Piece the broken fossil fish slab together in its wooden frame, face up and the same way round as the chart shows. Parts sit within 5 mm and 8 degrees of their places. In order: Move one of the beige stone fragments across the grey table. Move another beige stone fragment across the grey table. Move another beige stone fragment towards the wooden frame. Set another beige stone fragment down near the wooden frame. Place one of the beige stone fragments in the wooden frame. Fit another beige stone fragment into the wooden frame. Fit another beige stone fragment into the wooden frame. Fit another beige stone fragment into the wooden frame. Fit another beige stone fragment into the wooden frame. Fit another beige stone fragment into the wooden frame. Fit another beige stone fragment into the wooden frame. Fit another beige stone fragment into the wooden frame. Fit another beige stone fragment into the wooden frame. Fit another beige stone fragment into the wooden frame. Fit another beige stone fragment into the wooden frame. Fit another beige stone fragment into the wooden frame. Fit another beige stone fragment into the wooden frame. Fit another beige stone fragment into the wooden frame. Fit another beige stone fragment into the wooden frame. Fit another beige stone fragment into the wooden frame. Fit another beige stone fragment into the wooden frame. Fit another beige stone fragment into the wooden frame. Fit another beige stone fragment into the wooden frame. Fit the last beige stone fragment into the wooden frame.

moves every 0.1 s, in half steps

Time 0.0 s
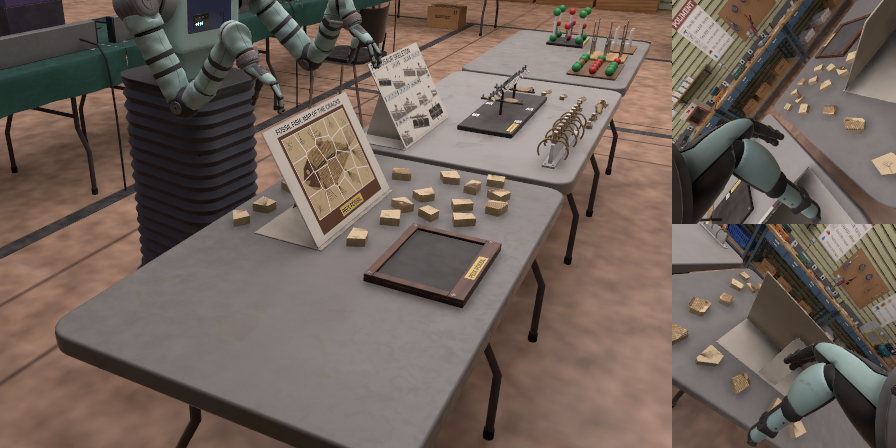C526 R453638708500600500582500443081t513490603i518589604m503590605e388647743 L520625788500600500418500557080t513510603i518411604m503410605e477634846

R497498501 L497496501
R494506495e488504485 L492502503500504500500
R489518486e467508463 L484512505500510500500
R481532472500502500500e441510436 L469528511500518500500
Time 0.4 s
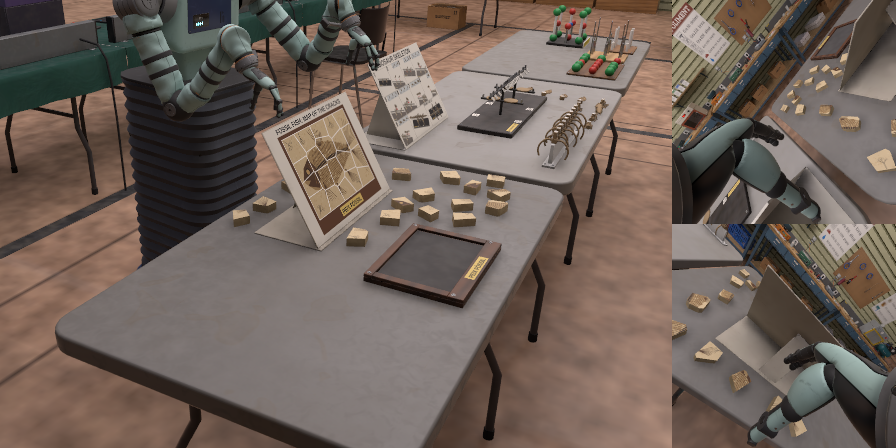C526 R452640707499600500582500443081t513490603i518589604m503590605e385648739 L519627788500600500420500560080t513510603i518411604m503410605e476635847

R471544456501504498500e415506411 L455544517500526500500
R464552443501506498500e408500416 L443556522500532500500
R462554439e419496444 L438562524500534500500
R462554438500504500500e430494466 L437564526500532500500
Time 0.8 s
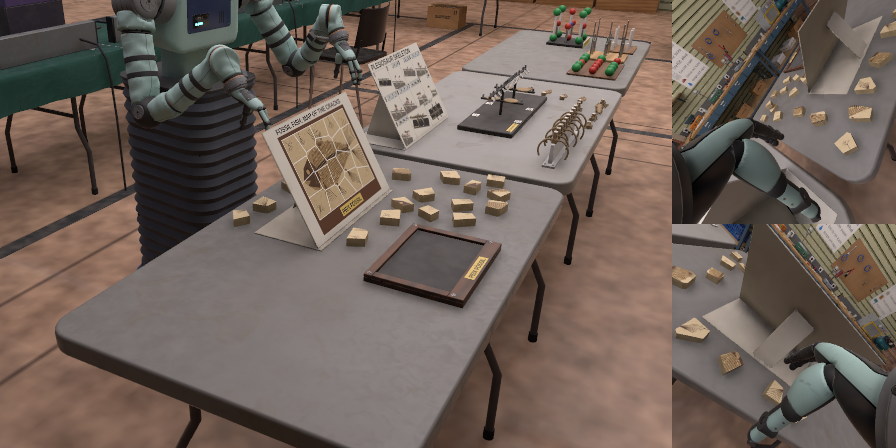C526 R444653694500600500580500440081t513490603i518589604m503590605e367648723 L506641793500600500438500578080t513510603i518411604m503410605e463643857

R461554437500506500500e437494474 L439564527500532500500
R463552440 L439564527500534500500
R465552441499504497500 L437564526499534502500
R470546453499504497500 L437564526499534502500
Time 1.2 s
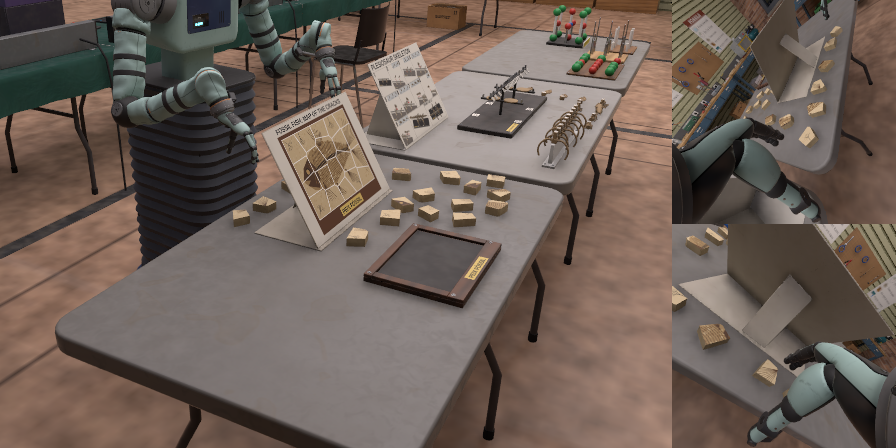C526 R437665680500600500578500437081t513490603i518589604m503590605e354646718 L492656799500600500460500592080t513510603i518411604m503410605e446647869

R480536469500504500500 L439564527500532500500
R489522486 L447562524500532500500e438500533
L456560520500534500500e451498524
R499498502498500499500 L468550513502528501500
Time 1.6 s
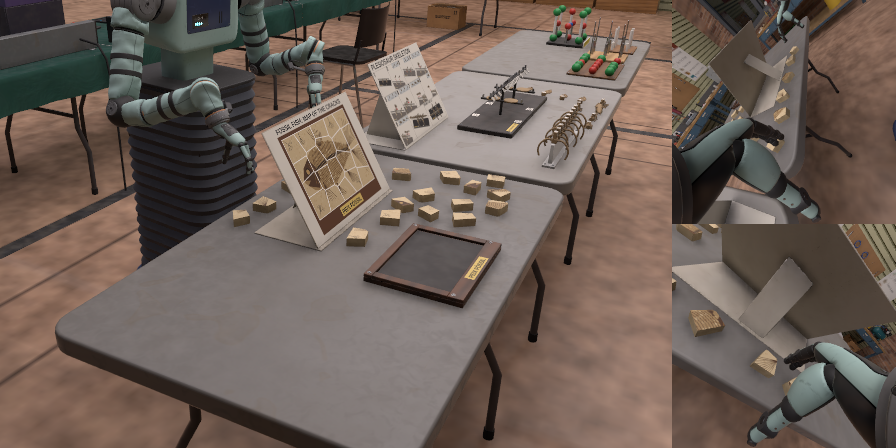C526 R435670677500600500577500436081t513490603i518589604m503590605e351646718 L481670804501600500484500599080t513510603i518411604m503410605e432647876

L485532508502520501500
L495516504500512500500
L496504503
hold
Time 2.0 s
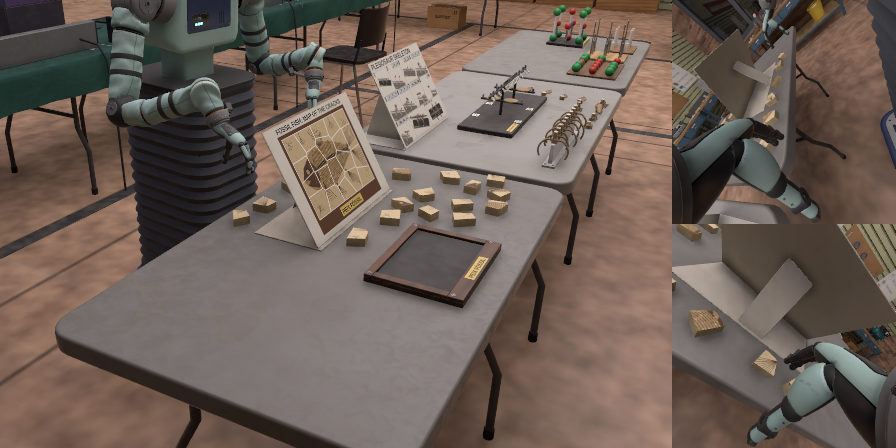C526 R435670677500600500577500436081t513490603i518589604m503590605e351646718 L480674804500600500491500600080t513510603i518411604m503410605e431647878

hold
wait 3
R499494502 L497494501
hold
hold
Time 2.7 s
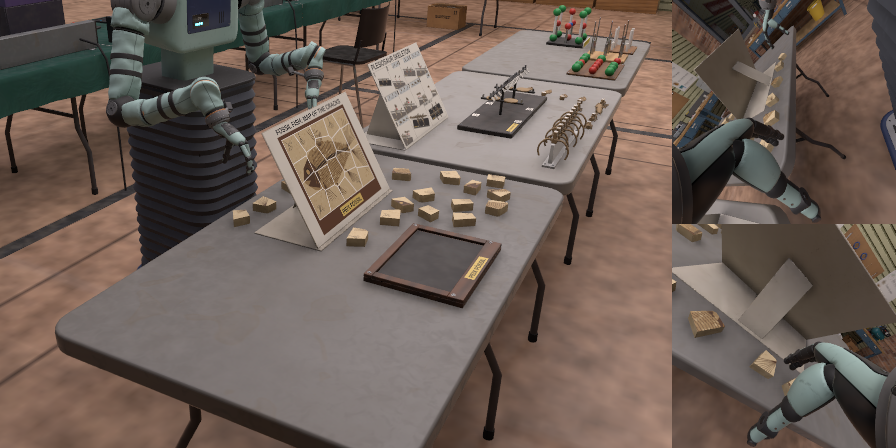C526 R435669677500600500577500436081t513490603i518589604m503590605e351646718 L480673804500600500491500600080t513510603i518411604m503410605e431647878

hold
B501498500
B505492501
B510485503
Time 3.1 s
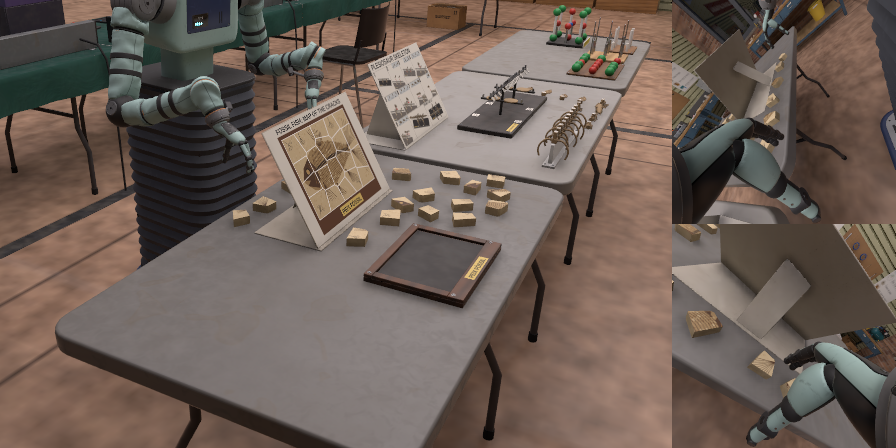C526 R435668676500600499577499436081t513490603i518589604m503590605e351646716 L480673803500600499491501600080t513510603i518411604m503410605e431647876

B515477505
L500496491502500501500 B519470506
B524464507
L499498497 B528458508
